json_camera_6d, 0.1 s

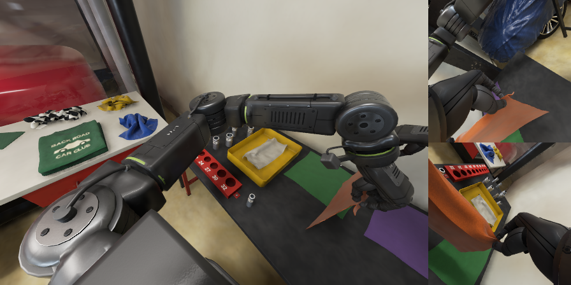R 488 32 408, 20 59 78, -63 -54 56, 0, tips 12 33 104, 14 47 105, 5 37 55, -9 35 48, -19 34 44. L 318 127 309, 14 64 75, -63 -53 57, 0, tips 12 -33 103, 14 -45 104, 5 -38 53, -9 -36 47, -18 -35 43. Base. Head 36 44. Camera 601, 0 -72 -69
{"right": {"position": [0.488, 0.032, 0.408], "rotation": [-0.754, 0.603, -0.260, -0.625, -0.539, 0.565], "gripper": 0.000, "thumb": [0.012, 0.033, 0.104], "index": [0.014, 0.047, 0.105], "middle": [0.005, 0.037, 0.055], "ring": [-0.009, 0.035, 0.048], "little": [-0.019, 0.034, 0.044]}, "left": {"position": [0.318, 0.127, 0.309], "rotation": [-0.765, 0.551, -0.333, -0.629, -0.531, 0.568], "gripper": 0.000, "thumb": [0.012, -0.033, 0.103], "index": [0.014, -0.045, 0.104], "middle": [0.005, -0.038, 0.053], "ring": [-0.009, -0.036, 0.047], "little": [-0.018, -0.035, 0.043]}, "base": [0.000, 0.000, 0.000], "head": [0.631, 0.762]}

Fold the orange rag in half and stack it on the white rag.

{"right": {"position": [0.488, 0.032, 0.408], "rotation": [-0.754, 0.603, -0.260, -0.625, -0.539, 0.564], "gripper": 0.000, "thumb": [0.013, 0.039, 0.102], "index": [0.015, 0.041, 0.103], "middle": [0.005, 0.037, 0.055], "ring": [-0.009, 0.035, 0.048], "little": [-0.018, 0.034, 0.044]}, "left": {"position": [0.318, 0.127, 0.309], "rotation": [-0.765, 0.551, -0.333, -0.629, -0.531, 0.568], "gripper": 0.000, "thumb": [0.014, -0.045, 0.099], "index": [0.016, -0.034, 0.099], "middle": [0.005, -0.038, 0.053], "ring": [-0.009, -0.036, 0.047], "little": [-0.018, -0.035, 0.043]}, "base": [0.000, 0.000, 0.000], "head": [0.631, 0.762]}
